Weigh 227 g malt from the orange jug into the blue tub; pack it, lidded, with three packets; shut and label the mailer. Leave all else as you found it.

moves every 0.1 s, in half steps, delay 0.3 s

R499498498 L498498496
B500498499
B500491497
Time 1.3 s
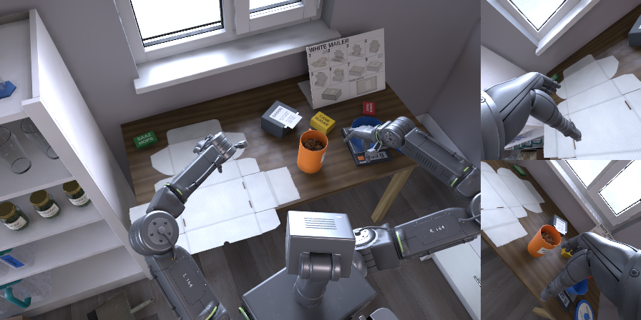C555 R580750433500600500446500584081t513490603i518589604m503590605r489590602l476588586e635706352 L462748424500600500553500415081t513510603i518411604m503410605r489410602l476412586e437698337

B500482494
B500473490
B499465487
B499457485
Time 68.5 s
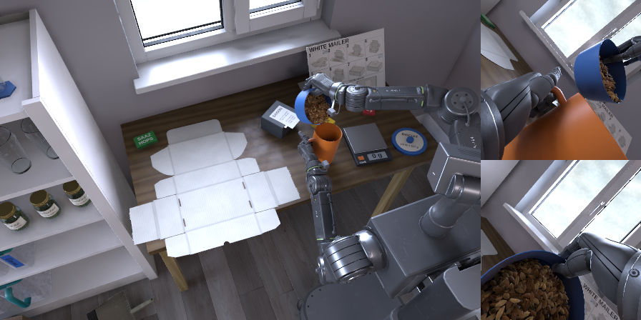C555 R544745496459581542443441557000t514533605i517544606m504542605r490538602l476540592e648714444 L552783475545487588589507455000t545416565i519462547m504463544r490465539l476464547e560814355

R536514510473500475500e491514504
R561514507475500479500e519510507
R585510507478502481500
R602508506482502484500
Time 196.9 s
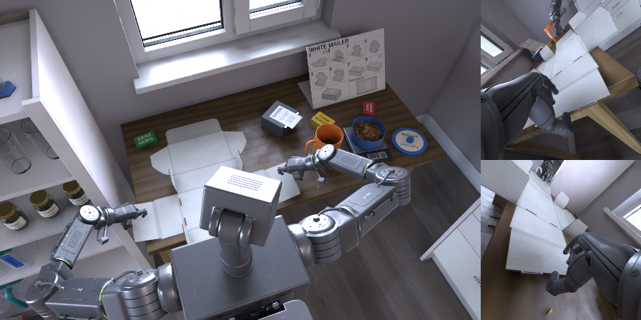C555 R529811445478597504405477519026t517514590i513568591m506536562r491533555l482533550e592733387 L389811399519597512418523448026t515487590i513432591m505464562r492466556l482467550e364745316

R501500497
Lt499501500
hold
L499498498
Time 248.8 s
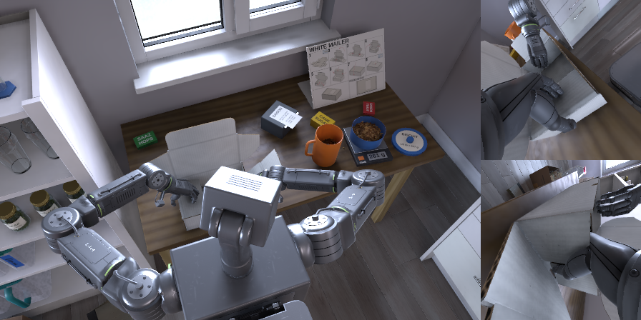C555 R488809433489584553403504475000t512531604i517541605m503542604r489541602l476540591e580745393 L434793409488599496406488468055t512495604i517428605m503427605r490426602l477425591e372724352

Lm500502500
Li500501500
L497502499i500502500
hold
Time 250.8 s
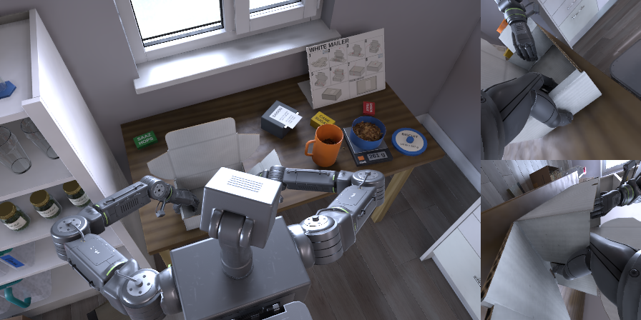C555 R488809433489584554403504474000t512532604i517541605m504542604r490541603l476540592e580745393 L432807409490599497405489470040t513482604i518430605m503428605r490430602l477430592e373733351

L496506495500500500500r500501500
L494504496503500492500t500498500i500503500
L494502496504500485500t500494499i500506500m500504500l500503500e488506479
L491498495506500480500t500493499i500507500r500502500
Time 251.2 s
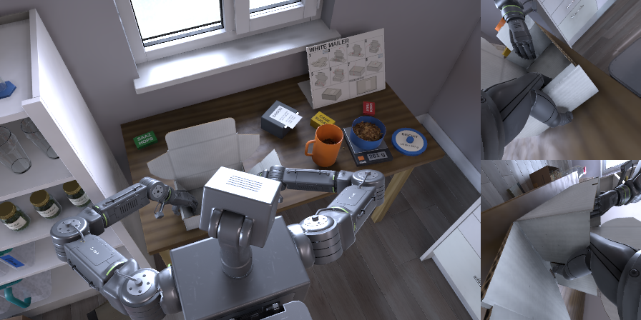C555 R488809433489584554403504475000t512532604i517541605m504542604r490541603l476540591e580746393 L431809408489599497405489470039t513481604i518430605m503428605r490430602l477430592e373734350

L491496495506500480500t500492499i500507500m500505500l500504500
L489496496507500481500t500492499i500507500m500504500r500502500l500503500
L489498496507498481500t501492498i500508499m500505499r500502500l500504500
Lt501492498i500509499m500505500r500502500l500504500
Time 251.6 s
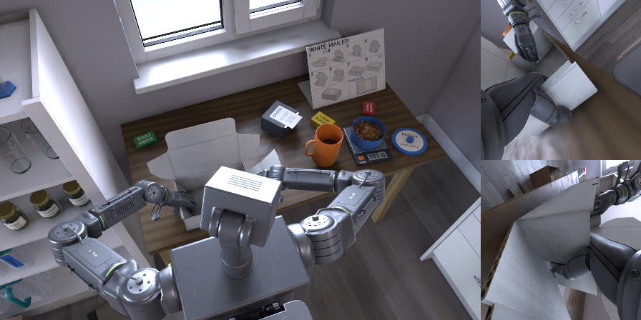C555 R488809433489584553403504474000t512532604i517541605m504542604r490541603l476540591e580746393 L431809408498600499405498470030t513475603i518433605m503432605r490432602l477433592e372735348

Lt501491497i500510498m500505499r500502500l500504500
L495500498t501490497m500505500r500502500
Lt501488496i499508498m500504499r500502500l500502500
R499498498500500500500 L499500498500500500500t501486495i499508498m500503499r500503500l500502500
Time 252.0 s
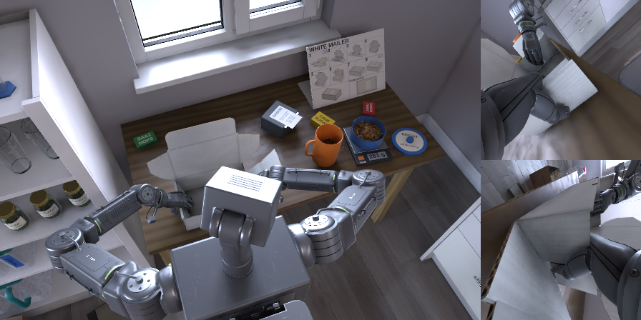C555 R488809433489584553403504474000t512532604i517541605m504542604r490541603l476540591e580746393 L430808408506600502405506470020t513470602i518438605m503437605r490434602l477438592e370738344

Lt501485494m500503499l500502500
Lt501484494i500508499m500503500r500503500l500502500
Lt501482493i500507499m500503500r500503500
Lt502481492i500507499m500503500r500503499l500502500
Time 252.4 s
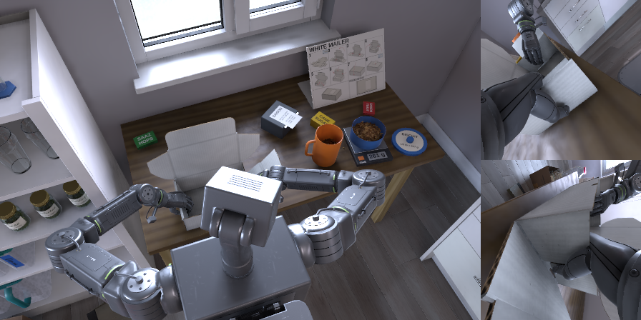C555 R488809433489584554403504474000t512532604i517541605m504542604r490541603l476540591e580745393 L430808408505600502405505471014t514469602i517443604m504441604r490437602l477440592e370737344

R500502500t510530485r501494497l502499500 L499500498501498493500t502479490i500508498m500504499r500503499l501503500
R502506499497502499500 L497496499502496486500t502477489i500508498m500504499r500503500
R504510498496504500500 L495494498504496480500t502476488i500508498r500502500l500502500
L496494500502496481500t503474487i500507498m500503500r500502500l500502500
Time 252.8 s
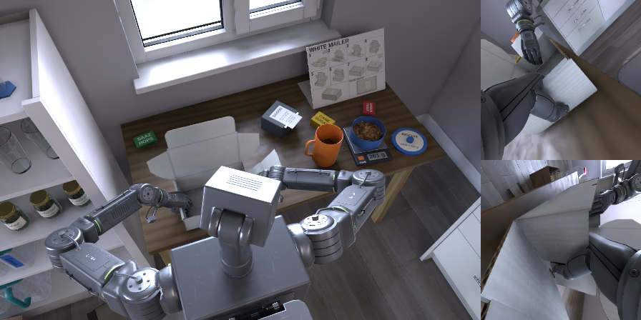C555 R488809433489583554404504474000t512532604i517541605m504542604r490541603l476540591e580745393 L429808408504600502404505471009t514468603i517447604m504445604r490440601l476443592e370737344

Lt503473486m500503500r500503500l500501500
Rt510530484i498481490l500499499 Lt503472485i500506498m500503499
Lm500503499r500502500
Lr500503500
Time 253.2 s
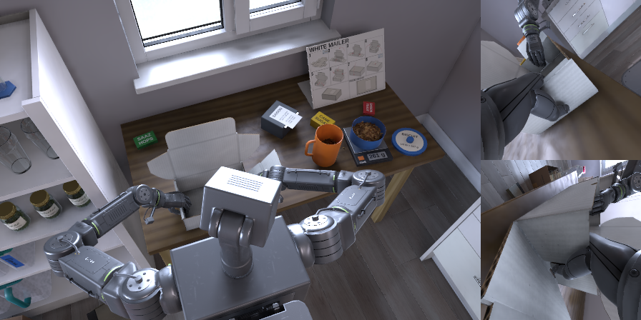C555 R488809433489584553403503475000t512531605i517541605m504542604r490541603l477540592e580746393 L429808408511599503405511470005t514467603i518450604m504449603r490443601l477445592e369739342

Li499506498
L499502498499498498500t501477489i499504499m500501500
L497506499498498505500t501480491i499502500r500501500
L497510497496498511500t501483493i500501500m500499500r500501500
L497514499495498513500t500485494i500501500l501500500
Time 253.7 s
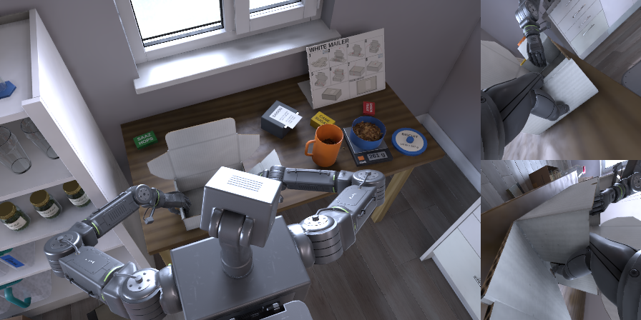C555 R488809433489584553403503475000t512531605i518541605m504542604r490541603l477540591e580746393 L429808408511599503405511470005t514467603i518450604m503449603r490447601l477445592e369739342

L497518499494498511500t500487494m500501499
L497520499i500502499
L499522498t501490496i500506498m500501500r500501500
hold
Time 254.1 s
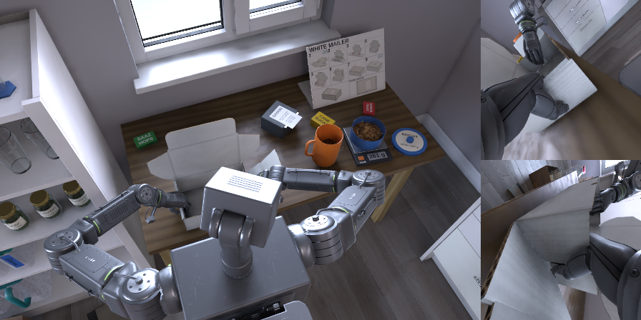C555 R488809433489584553403503475000t512531605i518541605m504542604r490541603l477540591e580746393 L429808408504600502405505470005t514465603i517448605m503447604r490447602l477445592e370737343

Lt500491496i500505498
L497520497t500491496
hold
Lt500491497
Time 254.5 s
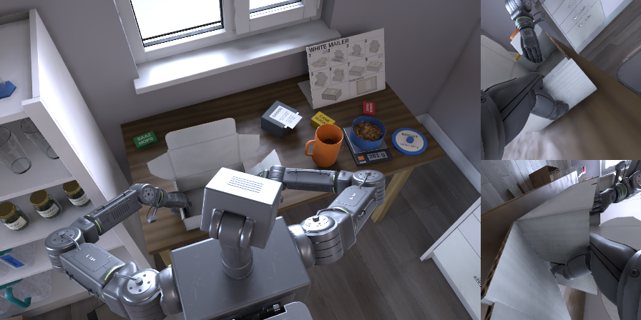C555 R488809433489584553403503475000t512531605i518541605m504542604r490541603l477540591e580746393 L429808408501600502405502469005t514466603i518448605m503447604r490447602l477445592e370737344

Lt500487495i499506499m500502500r500502500
L497518497496500495500t502478489i499511496m500504498r500503499l500501500
L496520495t502476487i499513495m500505498r500504499
L497524497t502475487
Rm499496498r501493496l501499500 L497526497496498500500l501501500
L497528497l501501500
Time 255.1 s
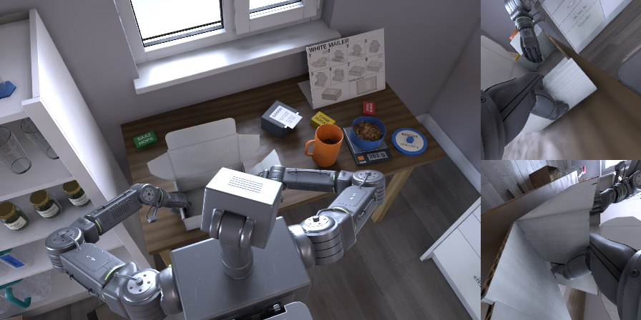C555 R488809433489584553403503475000t512531605i518541605m504542604r490541603l477540591e580746393 L429808408502600502405502470004t514465603i517449604m503448604r490447602l477446592e370737344

R502508499
Ll501501500
hold
hold
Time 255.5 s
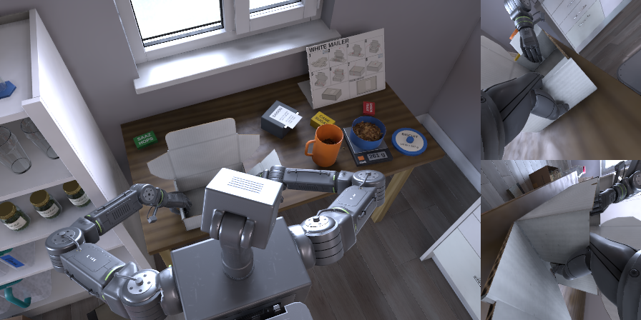C555 R488809433489584553403503475000t512531604i518541605m503542604r489541602l477541592e579746393 L429809408501600502405502469004t514465603i517449604m503448603r489448602l476447592e370737344

L496530495t501482491i500509497m500503499r500502499l500501500
L496532495t500495498i500503499m500501500r500501500l500501500
L496534495t500501500i500499500m500499500r500499500l500499500
L496536495t500501500i500498500m500498500r500498500l500498500
L494538496t500501500i500498500m500497500r500497500l501497500
Lt500501500i500497500m500497500r500497500l501496500
L493536494i500498500m500499500l502497500
Li500501500m500501500
Lt500500499m500502500
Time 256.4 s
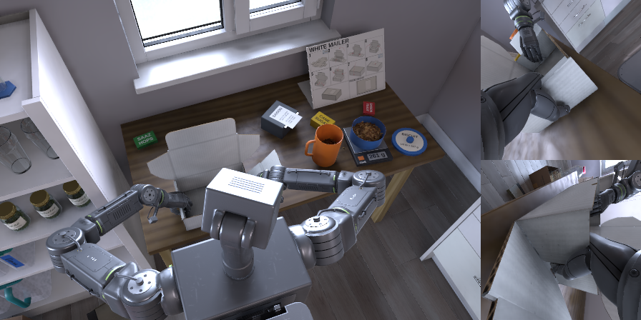C555 R488809433489584553403503475000t512531604i518541605m503542604r489541602l477541592e580746393 L429809408501600503405502469010t514469604i518448604m503446603r489446602l475446592e370737344

Rl499499500 Lm500502500
hold
hold
L495524494t500499500
L496514495
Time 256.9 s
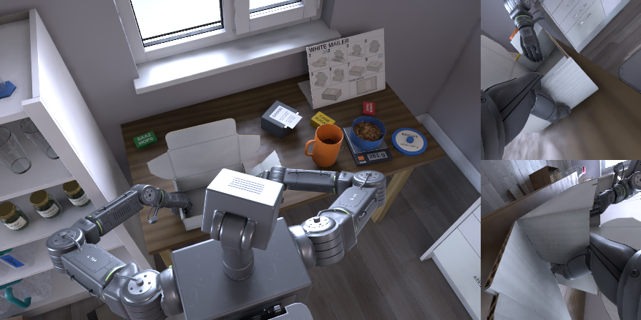C555 R489809433489584553403503475000t512531605i518541605m503541604r489541602l476541592e580746393 L429809408501600504405502469011t514471603i518448604m503447603r489444602l475443592e370737344

L497512495t500498500
Lt500499500
hold
L497514497495500498500
hold
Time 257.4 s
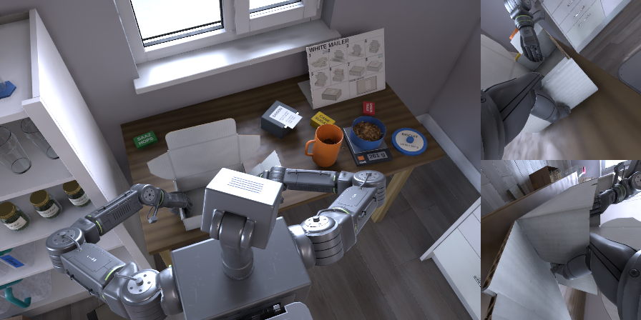C555 R488809433489584553403503475000t512531605i518541605m503541604r489540602l476540592e580746393 L429809408501600503405502469010t514470603i518448604m503447603r489444602l476443592e370737344

Lt500499500
hold
L498510496t499507501i500495501m500495501r500495500l501494500e503498505
L501502497495502498500t499517501i500489501m500489501r500490500l501489500
L504494498i500489501m500489501
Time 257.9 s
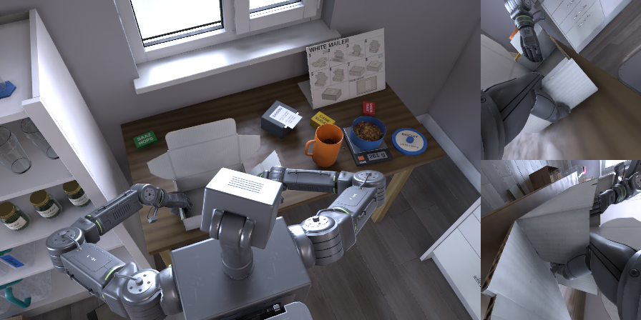C555 R488809433489584553403503475000t512531605i518541605m503541604r489540602l476540592e580746393 L429809408501600502405502470010t514470603i518448604m503447603r489444602l476443592e370737344

L504486498t499510500i500492500
L504478498i500496500
L504472498
L502476499
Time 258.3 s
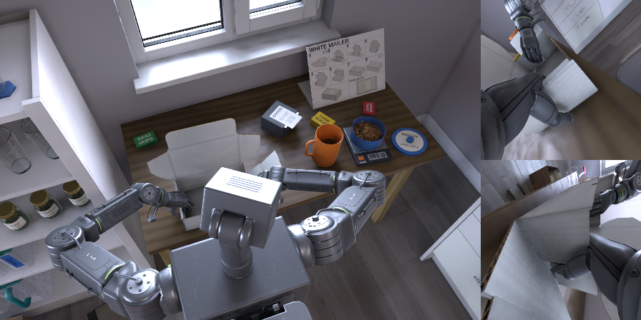C555 R488809433489584553403503475000t512531604i518541605m503541604r489540602l476540592e580746393 L429808408502600501404502470035t513485604i518437605m503437605r489435602l476433592e370736345

hold
hold
hold
Lm500499500
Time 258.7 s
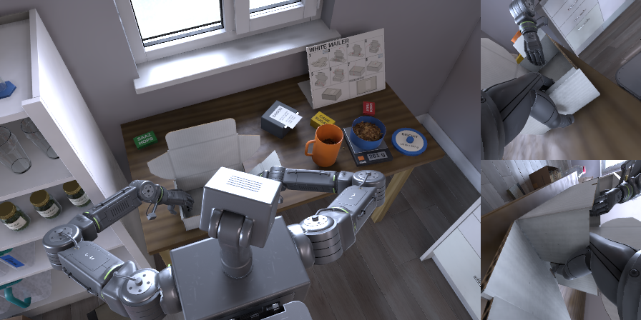C555 R488809433489584553403503475000t512531604i518541605m503541604r489540602l476540592e580746393 L430804408502600500405502470039t513486604i518435605m503435605r489434602l477433592e370734345

hold
Rt509530484i498480489r502492496 L502502499t500497500i500502500m500502500r500503500l500502500
L500508500t500495500i500505500m500504500r500505500l500504500
L497518499l500504500
L496524500t500496500i500505500m500504500r500505500l500504500
Ri499481490r503492496 L497528497t500496500i500504500m500504500r500505500l500504500
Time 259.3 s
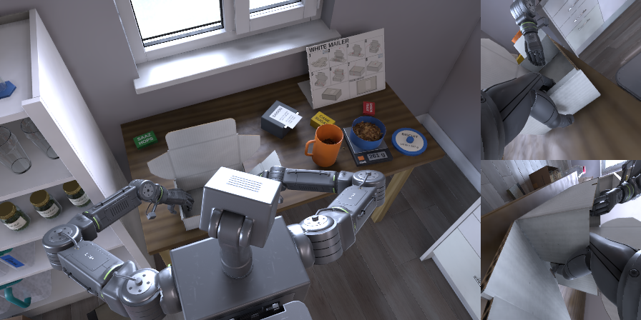C555 R488809433489584553403503475000t512531604i517541605m503541604r489540602l476540592e580746393 L430804408502600500405502470037t513485604i518436605m503436605r489436602l477434592e370734345

L497526499i500504500m500504500l500505500
L499524498t500501500i500501500m500499500
L499518498t500493498i500504499m500501500l500504500
Lt501485496i500508498m500503499r500502500l501504500
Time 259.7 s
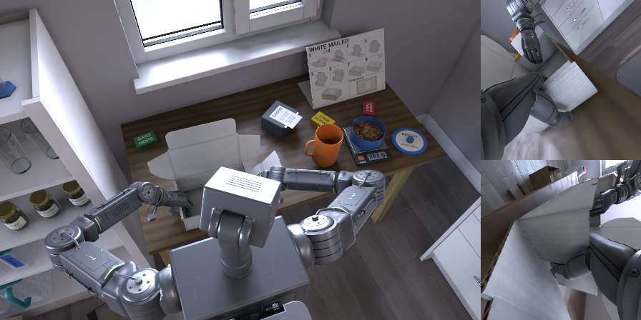C555 R488809433489584553403503475000t512531604i517541605m503541604r489540602l476540592e580746393 L429808408502600500405502470026t513480604i518442605m503441605r489442602l477439592e370736345

Lt502478493i500511497m500506499r500503499l501503500
Lt502484495
Rt508530485r501493496l499498499 Lt501492498i499509498l501503500
Lt500501501i499504500m500501500r500501500l501501500
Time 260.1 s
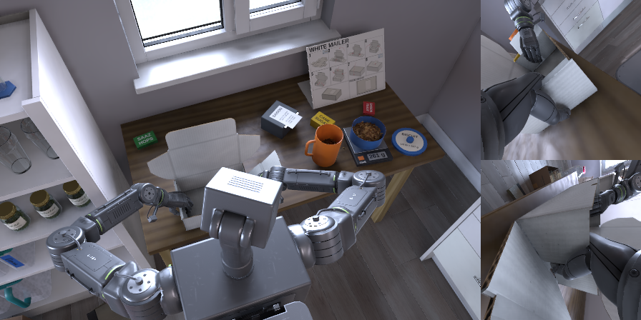C555 R488809433489584553403503475000t512531604i517541605m503541604r490540602l476540592e580746393 L429809408502600501404502471014t513470602i518445605m503443604r489443602l476444592e371737345

R500500500500500500500
Rr503492496l499499500 Lr501500500l501501500
Lt500497500i500506499m500503500
Lt500497499
R499500498500500500500r500494496l500498499
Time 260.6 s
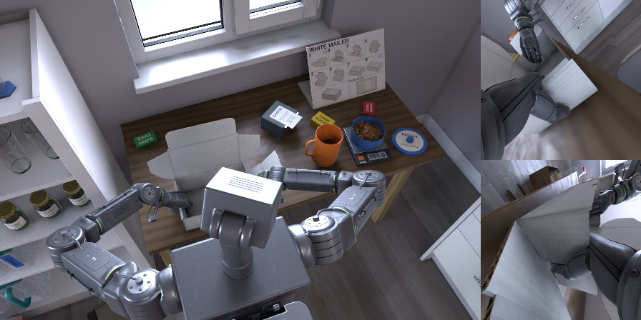C555 R488809433489584553403503475000t511531604i517541605m503541604r488540602l476540592e580746393 L430809408502600502404502471014t513471603i517445605m503444605r489444602l476445592e371737345

Lr499500500
hold
hold
hold
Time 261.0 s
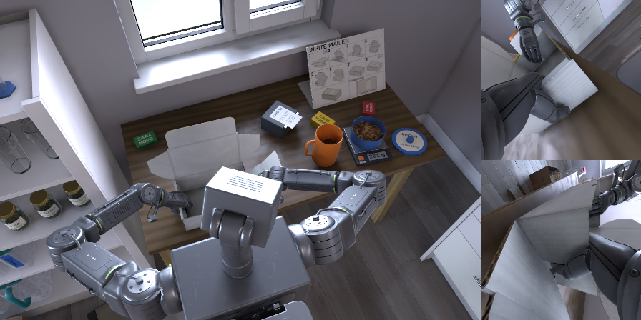C555 R488809433489584553403503474000t512531604i517541605m503542604r490541602l476540592e580745393 L430809408502600502404502471013t513471603i518446606m503445605r490444602l476445592e370737345

Rt505516494i499490496m501498499r501497498l500499500 Lt500492498i500507498m501503499r500501500l500501499
Rt501500500i500499500m500499500r501500500l500500501 Lt501490497i500508497
Rt500499500i500501500m500501500r500501500l500501500 Li499509497m500504499
Rt501499500i501502501m499502500r500502500 Lt501490497
R498500501t501499500i501504501m500503500r500502500l500504500 Ll501500500
Rt501498500i500503500m500503500r500503500l500503500
Rt501493499i500510500m500509500r500512500l499515501
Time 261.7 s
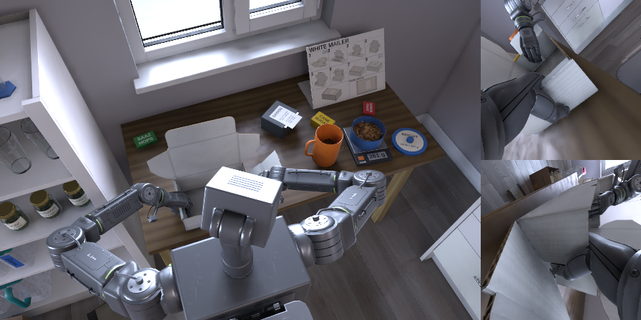C555 R488809432489584553403503474001t511529605i516542605m503542604r489542602l476541592e580745393 L430809408502600502404502471012t513470603i518446605m504445605r489444602l476446591e370737345

Rt501486499i500510499m500514501r500516501l500516500
Rt501480498i501520500m500517501r500518500l501516500
Rt501480499i501517500m501518501r500518500l501516500
Rt501481500i501517500m501514501r501512500l501515500
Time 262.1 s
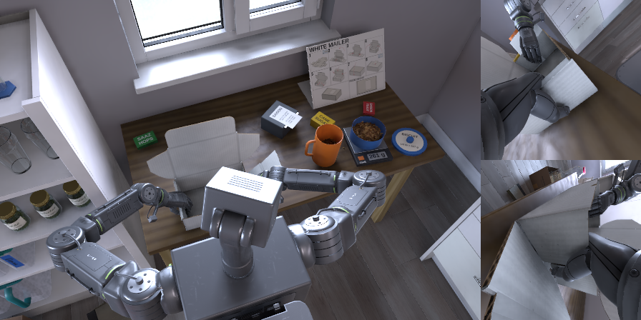C555 R488809433489584553403503475008t512526605i517547606m503547604r489546602l475546592e580745393 L430809408502600501404502471012t513470603i517446605m503445605r489444602l476445592e370737345

Rt501485499m500510500r500510500
Rt501489500l502504499
Rm500503500r500503500l501503499
Rt501498500
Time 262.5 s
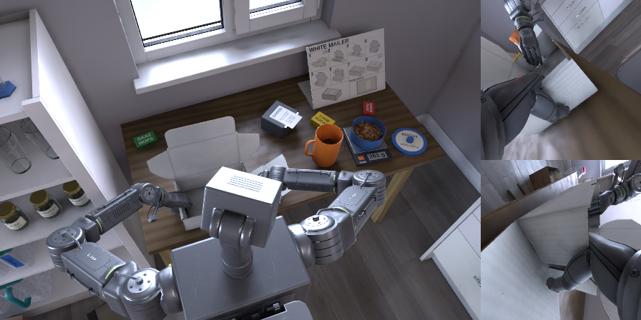C555 R488809433489584553403503475050t513506604i517568606m503568605r489568602l476569593e580745393 L429809408502600501404502471012t513470603i517446605m503445605r489444602l476445592e370737345

Rt500501500
Rt500503500
Rt500504500
R503490497487502500500t500505501
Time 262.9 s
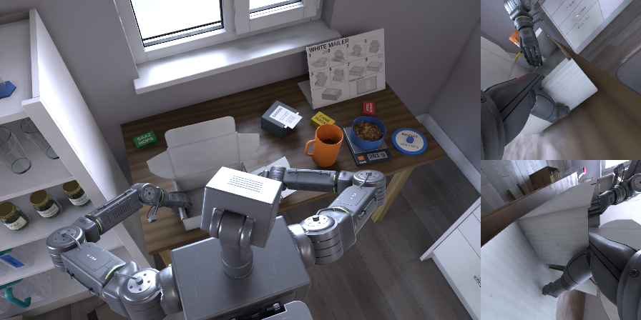C555 R488809433489584553403503475064t513496604i518573606m503573605r489574602l477576592e580745393 L429809408502600501404502471012t513470603i517446605m503445605r489444602l476445592e370737345

R514472491466504498500t500505501
R519440489446508497500
R516406488435514493500t500503500
R520382486434522491500t500503500
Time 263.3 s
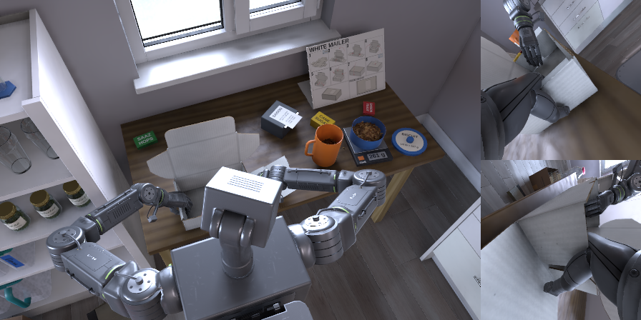C555 R489808432490586550403503475060t513501604i518573606m503573606r489574602l477576591e580745393 L429809408502600501404502471012t513470603i517446605m503445605r489444602l476445592e370737345

R532372487437526492500t500502500
R560384496450530492500
R595406505470532496500
R621426510486532498500
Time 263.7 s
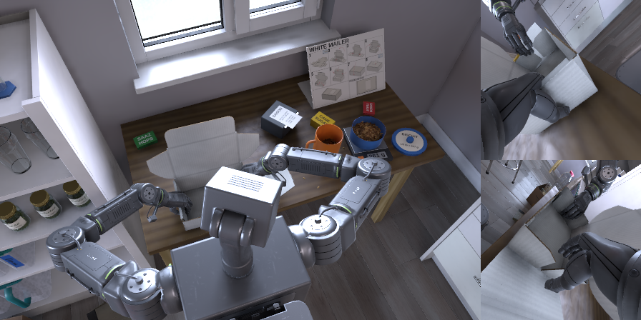C555 R493793429497598517401499484056t513505604i518573606m503573606r489574602l477576591e581736397 L429809408502600501404502470012t513470603i517446605m503445605r489444602l476445592e370737345

R636436512496532500500
R640450517497528499500
R643466522499522498500 Lt500489496i500508498r500501500
R630500523499516498500
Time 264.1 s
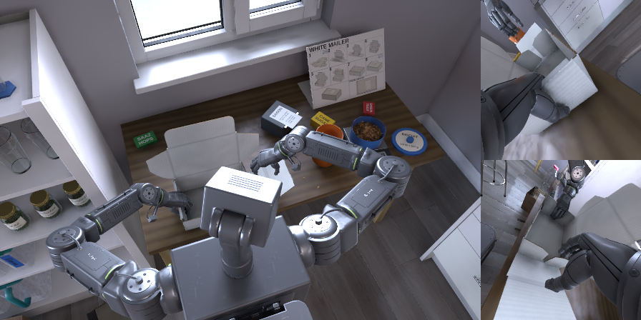C555 R509778430500600500400500503056t513505605i518573606m503573606r489574602l477576591e590727391 L429809408502600501404502470012t513470603i517447605m503446605r489444602l476445592e370737345

R605544522
R569572516
R535580508
R512562501
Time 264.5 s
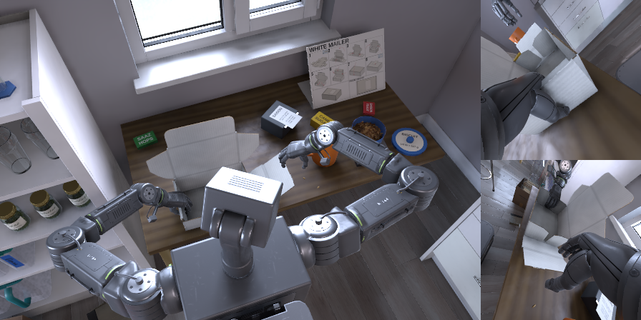C555 R532774434500600500401500516056t513505605i518573606m503573606r489574602l477576591e601719377 L429809408502600501405502470011t513470603i517447605m503446605r489445602l476445592e370737345

R502534499
R497512499
R497502499
hold
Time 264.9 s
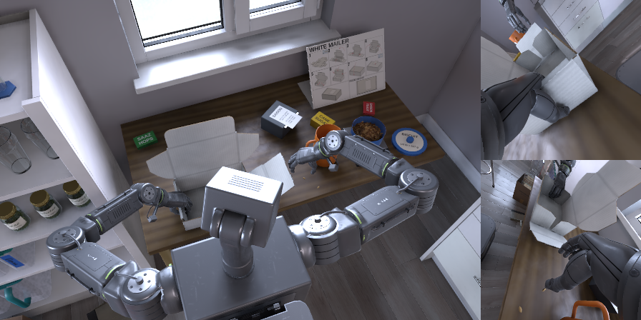C555 R539786435500600499401500516056t513505605i518573606m503573606r489574602l477576591e602720376 L429809408502600501405502470011t513470603i518447605m503446605r489445602l476445592e370737345

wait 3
R497496497
R496496495
hold
hold
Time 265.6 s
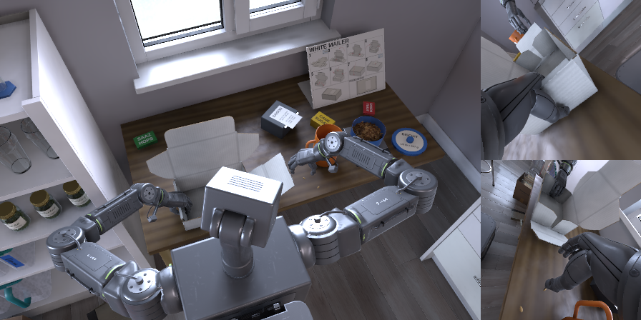C555 R539787435500600499401500516056t513505605i518573606m503573606r489574602l477576591e601721376 L429809408502600501405502470011t513470603i518447605m503446605r489445602l476445592e370737345

Lt502489496
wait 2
R518512505502500504500
R536524510501500506500
R536542510502500508500
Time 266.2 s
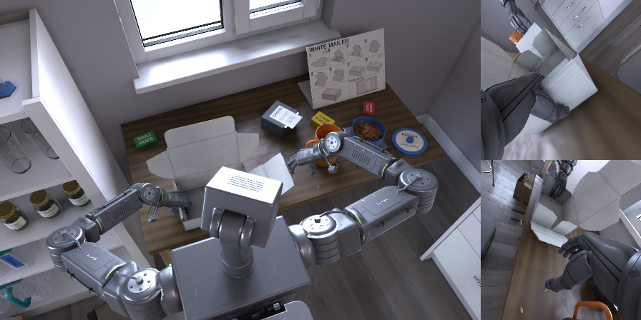C555 R539786435500600499401500516056t513505605i518573606m503573606r489574602l477576591e602721376 L429809408502600501405502470011t513470603i518447605m503446605r489445602l476445592e370737345

R523550507
R508540503502500504500
hold
R499506498
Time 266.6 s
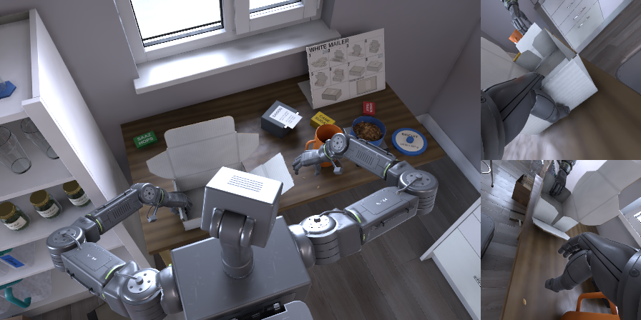C555 R544791436497600500401497516056t513505605i518573606m503573606r489574602l477576591e602721375 L429809408502600501405502470011t513470603i518447605m503446605r489445602l476445592e370737345

hold
hold
hold
R473506495
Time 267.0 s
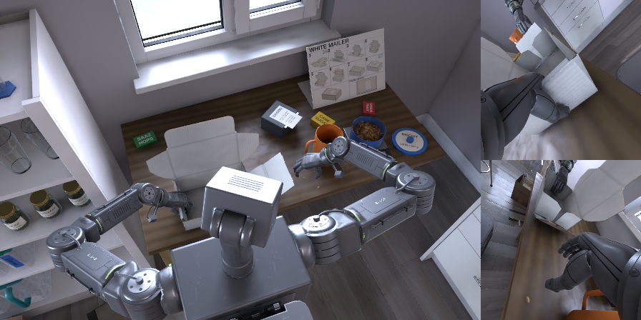C555 R544795437495600500401495516056t513505605i518573606m503573606r489574602l477576591e601723376 L429809408502600501405502470011t513470603i518447605m503446605r489445602l476445592e370737345

R448514487
R427522481e485512525
R419520478500498500500e483514525
R427492481499494498500
R435462484499490494500
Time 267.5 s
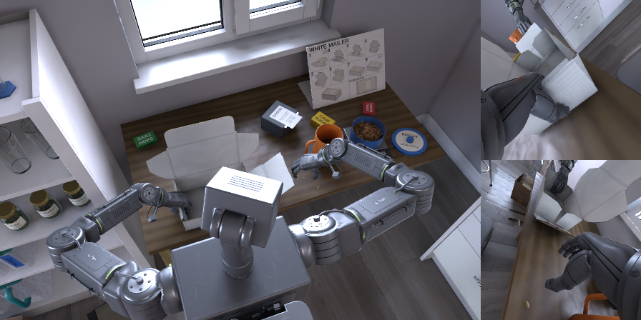C555 R541796436495600500401495516056t513505605i518573606m503573606r489574602l477576591e601723377 L429809408502600501405502470011t513470603i518447605m503446605r489445602l476445592e370737345

R444438489500486491500
R444430489499484489500
R439430488499484487500
R434434486499484487500 Lt501488496r500500501
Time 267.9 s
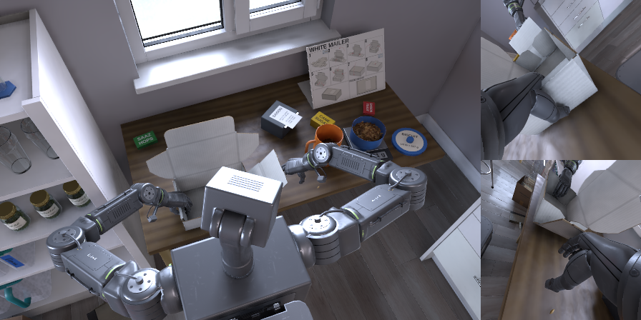C555 R529796433497600500401497514056t513505605i518573606m503573606r489574602l477576591e598725381 L429809408502600501405502470011t513470603i518447605m503446605r489445602l476446592e370737345

R429442485499484487500
R424450484499482487500 Lr500502500
R419458482500482487500 Lr500503499
R415466482500482487500e442500560
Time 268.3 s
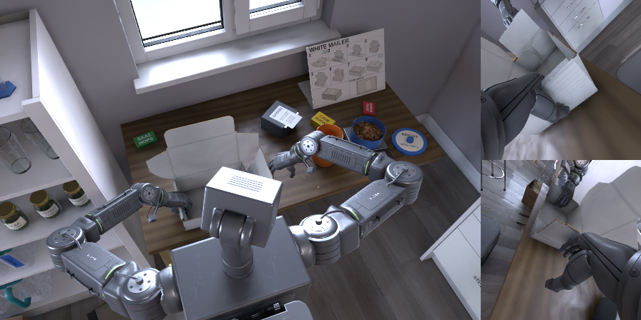C555 R519785431504600500400504504056t513505605i518573606m503573606r489574602l477576591e595724386 L429809408502600501405502470011t513470603i518447605m503446605r489445602l476446592e370737345

R411478480502480481500
R409492480502476477500m500500499
R414514481503474479500
R423534485502478486500
